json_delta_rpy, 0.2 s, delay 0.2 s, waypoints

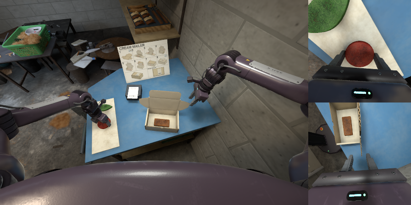R 510 -219 214, 2 24 -97, 99 -11 -1, 40. L 457 355 24, 0 0 -100, -44 -90 0, 88. Base. Head 0 56. Camera 127 0 765, 56 0 -83, 0 -100 0

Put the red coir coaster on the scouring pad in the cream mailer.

{"right": {"position": {"x": 0.0, "y": -0.1, "z": 0.1}, "rotation": {"roll": -0.1, "pitch": 0.2, "yaw": -0.1}}, "left": {"position": {"x": 0.0, "y": -50.0, "z": 40.0}, "rotation": {"roll": -0.2, "pitch": -0.1, "yaw": -0.4}, "grip": 0.71}, "base": {"forward": 0.0, "left": -0.1, "turn_left": 0.0}, "head": {"pan": -0.1, "tilt": 0.0}}
